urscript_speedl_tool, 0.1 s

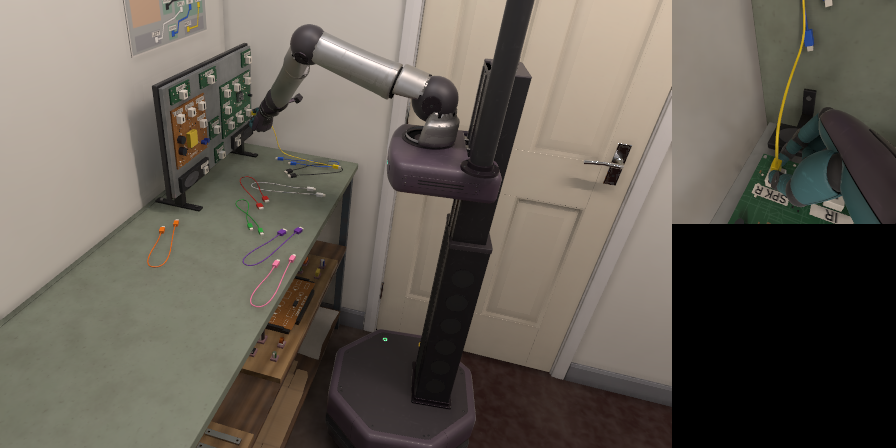R -252 649 1747, -58 5 81, 8 100 0, 0, tips 16 36 124, 16 58 126, 6 45 63, -10 43 56, -22 41 51. Base. Camera 1667, 4 53 85, 100 -7 0

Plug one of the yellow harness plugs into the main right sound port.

speedl(in_tool([0.000, 0.000, 0.000, -0.02, -0.13, 0.03]), a=5)
rq_move(255)
set_thumb([0.000, 0.000, 0.000])
set_index([0.000, 0.000, 0.000])
set_middle([0.000, 0.000, 0.000])
set_ring([0.000, 0.000, 0.000])
set_little([0.000, 0.000, 0.000])
set_base([0.000, 0.000, 0.00])
